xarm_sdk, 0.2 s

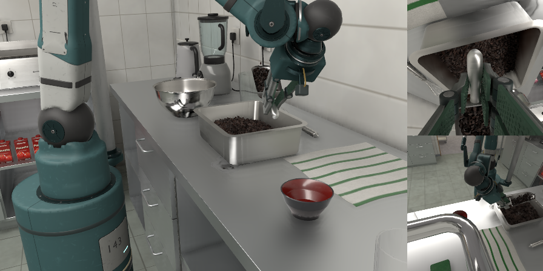R 497 293 178, -44 51 -74, -85 -50 16, 19. Camera 735 -715 460, -38 86 -34, 92 40 -4
arm.set_servo_cartesian([496.8, 293.0, 178.1, 167.8, 40.7, -67.5])
arm.set_gripper_position(100)

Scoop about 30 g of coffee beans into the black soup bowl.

arm.set_servo_cartesian([496.8, 292.9, 178.3, 167.8, 40.8, -67.5])
arm.set_gripper_position(0)
